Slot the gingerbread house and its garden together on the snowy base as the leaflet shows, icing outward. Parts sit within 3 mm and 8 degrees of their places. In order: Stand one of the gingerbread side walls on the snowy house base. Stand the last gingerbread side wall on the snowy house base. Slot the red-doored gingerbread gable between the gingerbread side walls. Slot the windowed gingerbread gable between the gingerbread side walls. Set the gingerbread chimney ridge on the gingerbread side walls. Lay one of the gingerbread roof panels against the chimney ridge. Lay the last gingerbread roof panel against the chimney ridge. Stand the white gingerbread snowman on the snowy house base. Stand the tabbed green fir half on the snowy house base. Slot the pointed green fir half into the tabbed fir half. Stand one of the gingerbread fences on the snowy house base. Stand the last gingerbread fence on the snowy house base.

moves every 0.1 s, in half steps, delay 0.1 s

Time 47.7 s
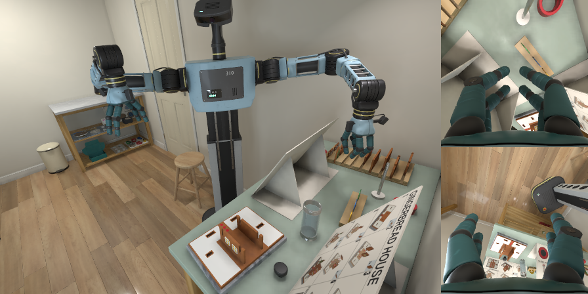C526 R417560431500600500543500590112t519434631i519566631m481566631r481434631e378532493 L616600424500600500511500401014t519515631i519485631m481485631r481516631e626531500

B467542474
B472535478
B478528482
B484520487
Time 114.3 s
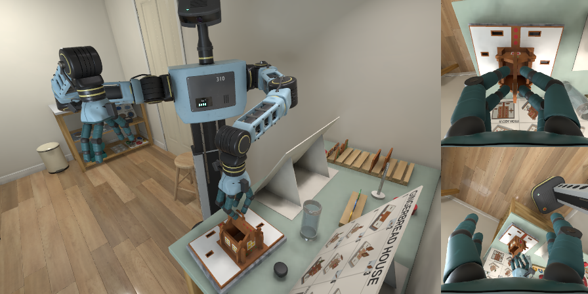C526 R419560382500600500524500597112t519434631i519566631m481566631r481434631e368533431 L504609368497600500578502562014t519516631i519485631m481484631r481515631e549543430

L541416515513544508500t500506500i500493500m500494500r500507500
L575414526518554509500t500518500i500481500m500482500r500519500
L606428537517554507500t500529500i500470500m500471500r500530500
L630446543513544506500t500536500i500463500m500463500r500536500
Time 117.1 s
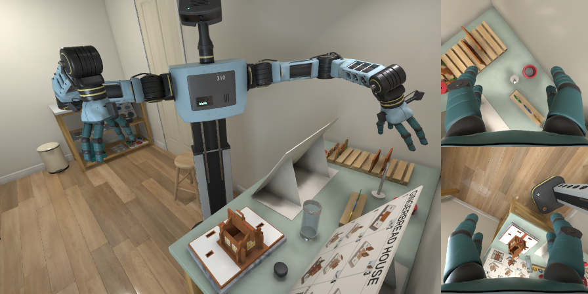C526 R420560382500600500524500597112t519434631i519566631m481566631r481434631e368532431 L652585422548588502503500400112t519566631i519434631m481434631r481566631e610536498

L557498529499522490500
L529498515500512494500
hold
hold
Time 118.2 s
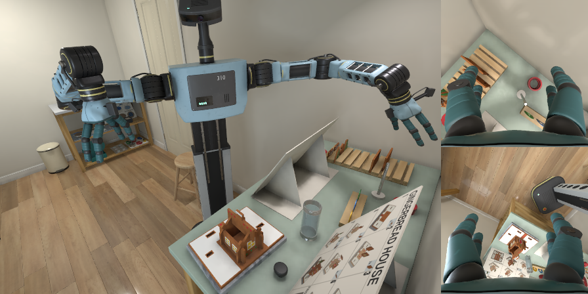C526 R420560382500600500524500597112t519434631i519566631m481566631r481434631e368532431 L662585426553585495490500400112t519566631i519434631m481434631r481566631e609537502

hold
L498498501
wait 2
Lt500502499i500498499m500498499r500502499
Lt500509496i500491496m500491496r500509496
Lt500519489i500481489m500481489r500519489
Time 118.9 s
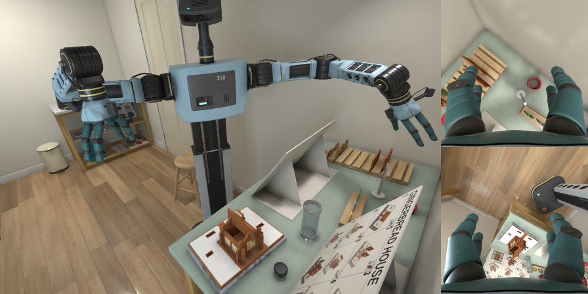C526 R420560382500600500524500597112t519434631i519566631m481566631r481434631e368532431 L662585426553585495490500400112t519569630i519432630m481432630r481568630e609537502

Lt500524484i500476484m500476484r500525484
Lt500520486i500479485m500479485r500521485
hold
hold
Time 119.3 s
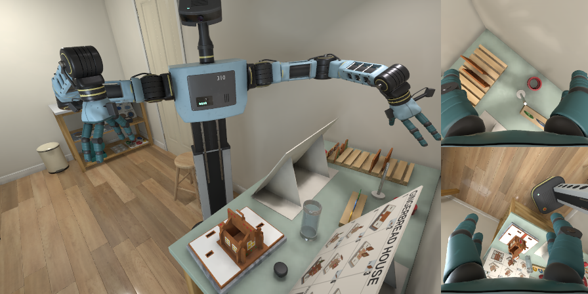C526 R420560382500600500524500597112t519434631i519566631m481566631r481434631e368532431 L662585426553585495490500400112t519594614i519408615m481408615r481592615e609537502

hold
hold
B497497504
B489487517
B480475533
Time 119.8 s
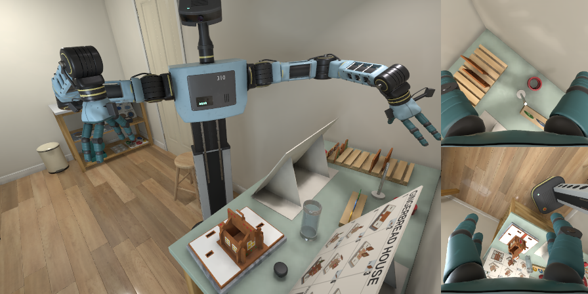C526 R420560381500600500523500597112t519434631i519566631m481566631r481434631e367533430 L662586428552585496491500400112t519595613i519405613m481406613r481594613e607537506

B473466545
B471463547
B474467542
B482478529
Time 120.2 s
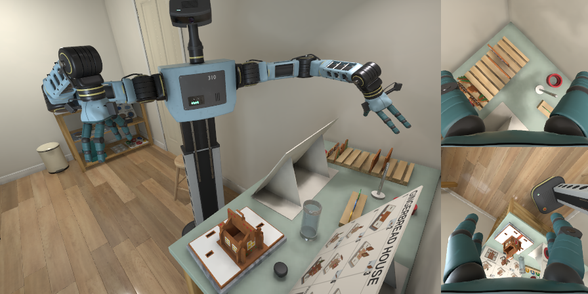C526 R417560383500600500511500599112t519434631i519566631m481566631r481434631e359533423 L651584460553585502504500400112t519595613i519405613m481406613r481594613e587537530

hold
hold
hold
hold
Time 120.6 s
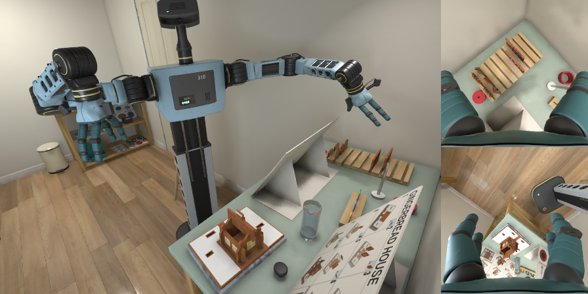C526 R418560381500600500507500600112t519434631i519566631m481566631r481434631e359532421 L649585467553585504507500400112t519595613i519405613m481406613r481594613e584537532

hold
hold
hold
hold
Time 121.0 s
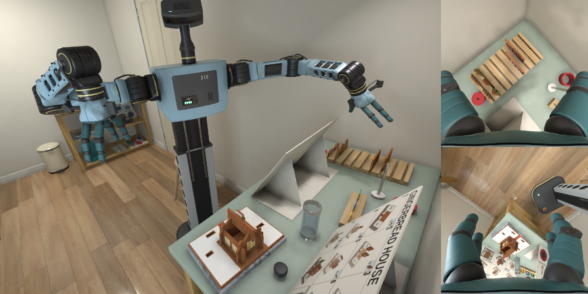C526 R417560382500600500507500600112t519434631i519566631m481566631r481434631e358533421 L648585467553585504508500400112t519595613i519405613m481406613r481594613e584537533

hold
hold
hold
hold
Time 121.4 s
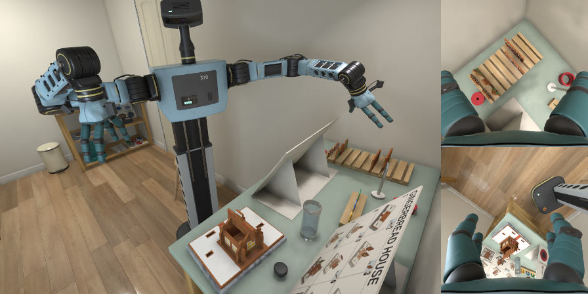C526 R418560381500600500507500600112t519434631i519566631m481566631r481434631e359532421 L649585467553585504507500400112t519595613i519405613m481406613r481594613e584537533

hold
hold
hold
Re501500496 Le501514497
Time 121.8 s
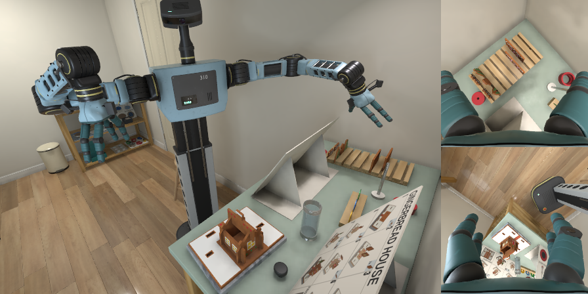C526 R418560381500600500507500600112t519434631i519566631m481566631r481434631e359532421 L649585467553585504507500400112t519595613i519405613m481406613r481594613e584537533

hold
Re501500496 Le501524497
hold
Re501500496 Le501524496
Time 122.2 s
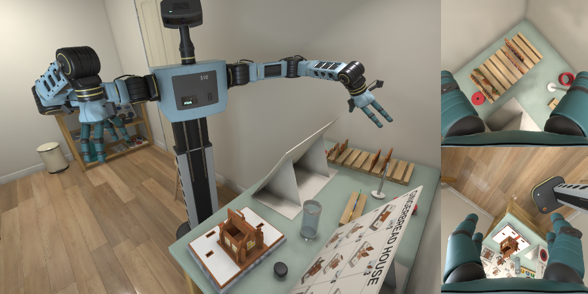C526 R418560381500600500507500600112t519434631i519566631m481566631r481434631e359533421 L649585467553585504507500400112t519595613i519405613m481406613r481594613e584540533

Re501500496 Le501526496
Le498530494
L499498503e498532494
Le498532494
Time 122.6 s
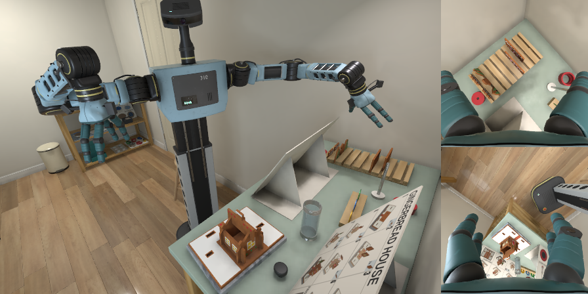C526 R418560381500600500507500600112t519434631i519566631m481566631r481434631e359533421 L649585467552585504507500400112t519595613i519405613m481406613r481594613e584544532

Le497542491
Le495550487
Le492560484
L499498503e489572474
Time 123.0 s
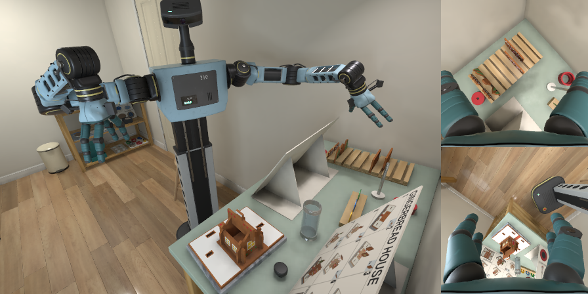C526 R418560381500600500507500600112t519434631i519566631m481566631r481434631e359533421 L649585466552585504507500400112t519595613i519405613m481406613r481594613e583551531

Le483584464
L499498504e477590453
Le472586446
hold
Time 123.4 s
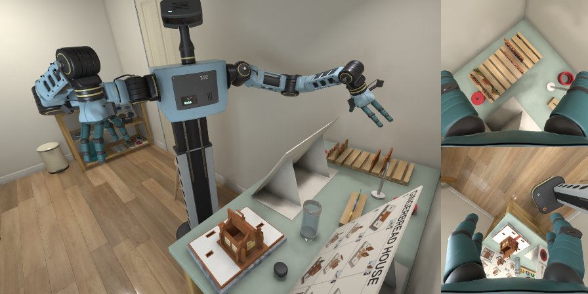C526 R418560381500600500507500600112t519434631i519566631m481566631r481434631e359533421 L649585467552585503507500400112t519595613i519405613m481406613r481594613e580565524

L499500503e486532473
hold
hold
hold
